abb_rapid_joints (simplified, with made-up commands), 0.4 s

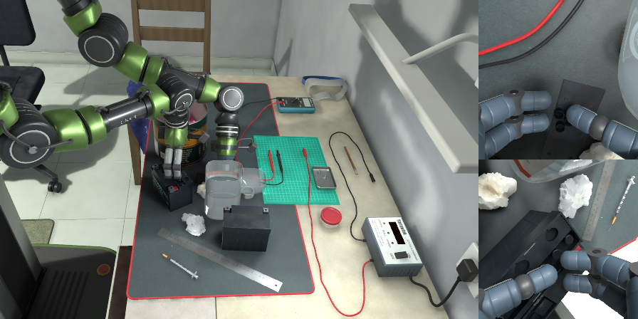R joints -43 16 72 7 -81 134, 440 56 86, -1 -49 -87, -3 -87 49, 3, tips 0 -10 128, 12 11 131, -12 11 130. L joints 0 22 49 42 -75 77, 571 151 5, 0 0 -100, 1 -100 0, 14, tips 0 16 130, 12 -15 130, -12 -15 131. Torso joints 724. Base. Camera 555 -709 862, 5 74 -67, 100 0 7
T_ROB_R: MoveAbsJ [-42.8,16.4,72.0,7.0,-80.9,133.8], v10, fine, tool0;
T_ROB_R: g_MoveTo 3.4;
T_ROB_R: Set_thumb [0.0,-9.7,128.0];
T_ROB_R: Set_index [11.5,10.6,130.7];
T_ROB_R: Set_middle [-11.5,11.0,130.2];
T_ROB_L: MoveAbsJ [0.4,21.7,49.1,42.0,-75.1,76.9], v10, fine, tool0;
T_ROB_L: g_MoveTo 13.9;
T_ROB_L: Set_thumb [0.0,16.1,129.6];
T_ROB_L: Set_index [11.5,-14.8,130.5];
T_ROB_L: Set_middle [-11.5,-15.1,130.9];
Set_torso [724.0];
Set_base [0.0,0.0,0.0];

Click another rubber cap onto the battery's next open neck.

T_ROB_R: MoveAbsJ [-43.0,16.4,72.6,6.6,-81.9,134.1], v10, fine, tool0;
T_ROB_R: g_MoveTo 18.9;
T_ROB_R: Set_thumb [0.0,-24.9,134.0];
T_ROB_R: Set_index [11.5,14.6,130.7];
T_ROB_R: Set_middle [-11.5,15.0,131.2];
T_ROB_L: MoveAbsJ [0.4,21.7,49.1,42.0,-75.2,76.9], v10, fine, tool0;
T_ROB_L: g_MoveTo 9.0;
T_ROB_L: Set_thumb [0.0,12.1,129.6];
T_ROB_L: Set_index [11.5,-10.8,130.5];
T_ROB_L: Set_middle [-11.5,-10.1,130.9];
Set_base [0.1,0.0,0.0];
